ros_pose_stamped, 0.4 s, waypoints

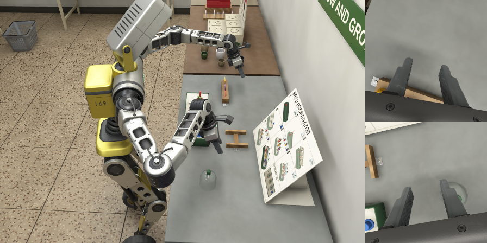R 386 -281 173, 37 -5 -93, -14 -99 0, 42. L 633 290 129, 41 -1 -91, -2 -100 0, 42. Base. Camera 151 -1131 1065, 8 75 -66, 99 -12 -2
right_pose: {position: {x: 0.3865, y: -0.2809, z: 0.1731}, orientation: {x: 0.979, y: -0.070, z: 0.192, w: 0.014}}
right_gripper: {position: 0.0420}
left_pose: {position: {x: 0.6328, y: 0.2902, z: 0.1295}, orientation: {x: 0.978, y: -0.009, z: 0.208, w: 0.004}}
left_gripper: {position: 0.0418}
base: {forward: 0.0000, left: 0.0000, turn_left: 0.000}

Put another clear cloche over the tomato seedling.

right_pose: {position: {x: 0.3865, y: -0.2809, z: 0.1732}, orientation: {x: 0.979, y: -0.070, z: 0.192, w: 0.014}}
left_pose: {position: {x: 0.6419, y: 0.2954, z: 0.1276}, orientation: {x: 0.977, y: -0.009, z: 0.211, w: 0.004}}
